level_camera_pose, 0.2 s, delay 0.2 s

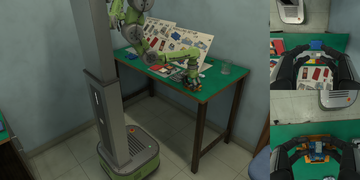R 324 772 1183, 0 100 0, -58 0 82, 29, tips 18 -23 131, 18 22 131, -18 28 131, -18 -22 130. L -150 499 1738, 1 100 0, -60 1 80, 29, tips 18 23 146, 18 -23 146, -18 -22 146, -18 23 146. Base. Camera 1585, -4 54 84, 100 8 0
R581693546500600500442500582029t500500500i500500500m500500500r500500500 L463625684501600500440501580029t500500500i500500500m500500500r500500500 B500500500

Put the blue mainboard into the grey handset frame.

R581693546500600500442500582010t500502498i500493497m500490497r500508497 L462625685501600500440501580030t500501500
